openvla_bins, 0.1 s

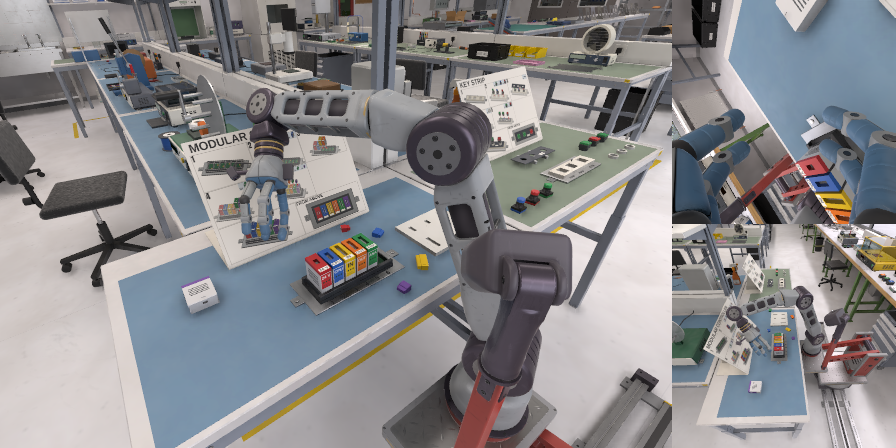R -140 14 676, -1 99 -15, 19 15 97, 73, tips 18 -44 146, 18 44 146, -18 44 146, -18 -44 146. Base. Camera 520, -4 -83 -55

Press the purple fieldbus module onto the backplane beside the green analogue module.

111 133 127 143 151 119 147 128 128 128 128 128 128 128 128 128 128 128 128 128 128 128
